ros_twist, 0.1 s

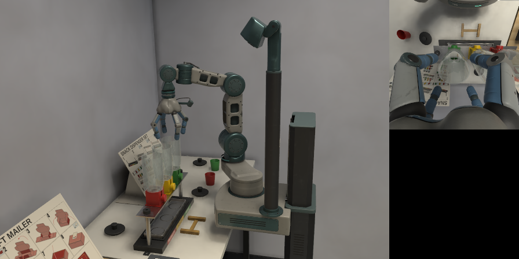R 396 -12 383, 0 0 -100, 69 73 0, 100, tips 0 -60 157, 60 0 158, 0 59 157, -59 0 157. Base. Camera -183 1470 851, 29 -92 -28, -96 -29 -4

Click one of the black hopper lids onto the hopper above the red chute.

twist: {linear: {x: 0.000, y: 0.002, z: 0.039}, angular: {x: 0.00, y: 0.00, z: 0.00}}
gripper: {position: 0.085}
thumb: {thumb_x: 0.000, thumb_y: 0.119, thumb_z: 0.000}
index: {index_x: -0.132, index_y: 0.000, index_z: -0.001}
middle: {middle_x: 0.000, middle_y: -0.126, middle_z: 0.000}
ring: {ring_x: 0.122, ring_y: 0.000, ring_z: 0.000}
cmd_vel: {linear: {x: 0.000, y: 0.000}, angular: {z: 0.00}}
